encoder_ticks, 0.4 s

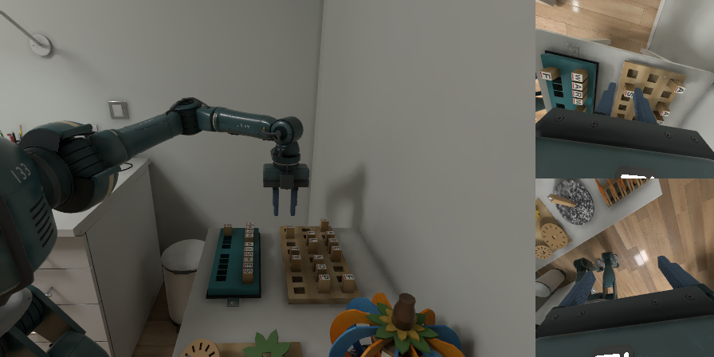R joints 163 57 -135 95 -55 108 -152, 373 -361 290, 0 0 -100, 0 -100 0, 110. L joints 121 70 -120 91 -79 88 -57, 452 434 67, 1 -2 -100, 97 26 0, 32. Torso joints 265. Base. Camera 564 -266 432, -20 91 -36, 97 22 1
3901,2693,509,3125,1427,3276,323,110,3421,2844,680,3087,1147,3051,1403,32,265,0,0,2048

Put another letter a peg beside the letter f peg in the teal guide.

3901,2693,509,3125,1427,3277,323,110,3320,2686,707,2791,1197,3031,1258,32,264,0,0,2048
